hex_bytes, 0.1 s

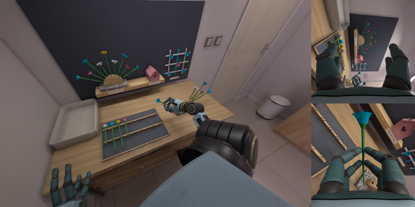R 79 499 519, -58 48 65, 32 -60 73, 4, tips 18 -10 131, 19 10 130, -19 10 132, -19 -9 131. L -302 455 101, -34 -6 94, -4 -100 -8, 112, tips 19 66 131, 19 -66 131, -19 -66 131, -19 66 131. Base. Head -47 43. Camera 652, 0 69 73, 100 0 0

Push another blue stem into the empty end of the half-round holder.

7CC7F284176E7FC755FEA800800800800800800800800800800800800800800800800800800000800800800800800800800800800800800800800800800800800
